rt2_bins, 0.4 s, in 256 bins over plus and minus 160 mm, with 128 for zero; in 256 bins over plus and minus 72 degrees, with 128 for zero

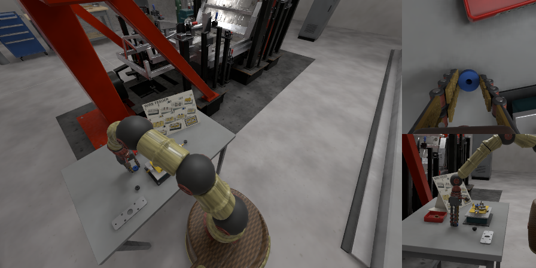R 669 201 26, 0 0 -100, -11 -99 0, 37. Base. Camera 37 144 923, 47 -42 -77, -66 -75 1

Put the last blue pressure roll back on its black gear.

0 125 123 162 128 128 131 199 128 128 128
